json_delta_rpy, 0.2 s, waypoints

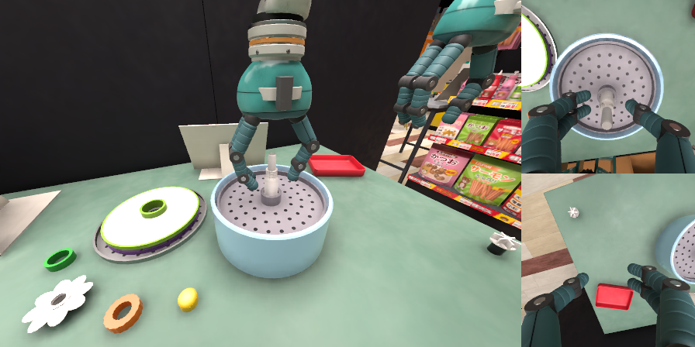R 420 -330 195, 0 0 -100, -1 100 0, 55, tips 0 -36 146, 12 35 147, -12 35 147. L 418 -77 115, 0 -1 -100, 0 -100 1, 48, tips 0 33 145, 12 -32 146, -12 -32 146. Base. Head -11 30. Camera 196 -17 250, 85 -16 -50, -19 -98 0

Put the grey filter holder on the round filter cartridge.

{"right": {"position": {"x": -0.1, "y": -0.1, "z": -0.2}, "grip": 0.44, "thumb": {"thumb_x": 0.0, "thumb_y": -0.2, "thumb_z": 0.0}, "index": {"index_x": 0.0, "index_y": 0.4, "index_z": 0.2}, "middle": {"middle_x": 0.0, "middle_y": -0.3, "middle_z": 0.0}}, "left": {"rotation": {"roll": -0.1, "pitch": -0.1, "yaw": 0.0}, "thumb": {"thumb_x": 0.0, "thumb_y": 0.3, "thumb_z": 0.1}, "index": {"index_x": 0.0, "index_y": 1.0, "index_z": 0.0}, "middle": {"middle_x": 0.0, "middle_y": 1.0, "middle_z": 0.0}}, "base": {"forward": 0.0, "left": -0.1, "turn_left": 0.0}, "head": {"pan": 0.1, "tilt": -0.1}}
